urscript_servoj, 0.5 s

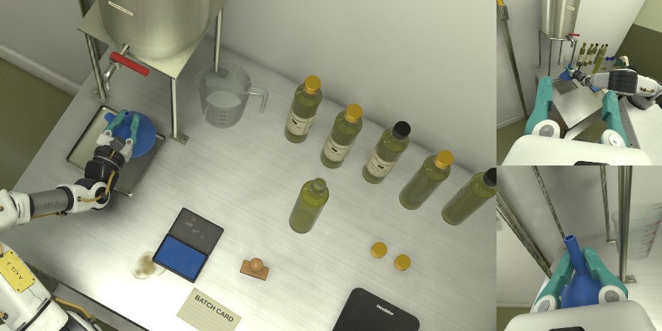R joints -33 73 -52 117 37 -52 -143, 533 -399 1058, 78 -62 -5, -62 -78 0, 10. L joints 25 14 5 101 -105 -99 -117, 452 127 1342, 9 -99 -14, -100 -9 1, 72. Torso joints 766. Camera -188 -330 2748, 30 -16 -94, -29 -95 7
servoj([-0.5834, 1.2724, -0.9115, 2.0391, 0.6449, -0.9008, -2.4888]) # right
rq_move(220) # right
servoj([0.4308, 0.2470, 0.0868, 1.7563, -1.8265, -1.7366, -2.0340]) # left
rq_move(0) # left
set_torso([0.766])

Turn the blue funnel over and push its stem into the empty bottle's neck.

servoj([-0.6356, 1.2412, -0.9157, 2.1222, 0.6572, -0.9195, -2.4831]) # right
rq_move(255) # right
